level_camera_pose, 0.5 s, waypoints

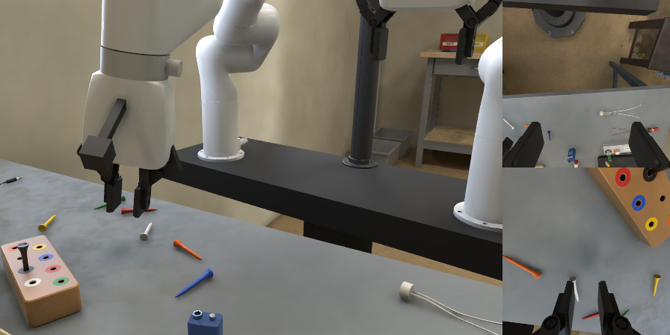R -156 199 513, -15 99 4, -98 -15 10, 27. L 203 28 545, 0 100 0, 82 0 -57, 89. Camera 273, 0 31 95, 100 0 0
R461550378485599504402485510027 L551507386500600500582500443089

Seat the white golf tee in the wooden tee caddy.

R464555382499596527400500497027
